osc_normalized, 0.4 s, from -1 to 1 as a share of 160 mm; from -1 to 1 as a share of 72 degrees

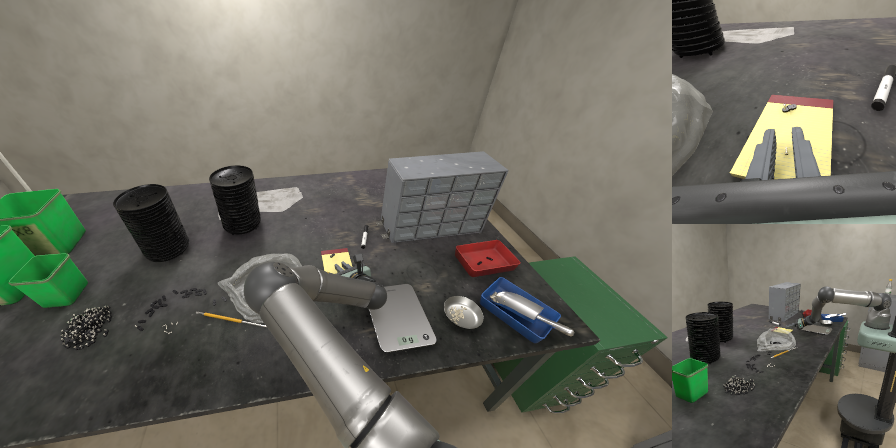R 674 6 41, 89 26 -38, 28 -96 0, 16. Base. Camera 17 136 788, 76 -13 -64, -17 -99 0

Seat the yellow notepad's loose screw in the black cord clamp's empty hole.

[0.007, -0.003, -0.086, 0.000, 0.000, 0.000, 0.70, 0.000, 0.000, 0.000]
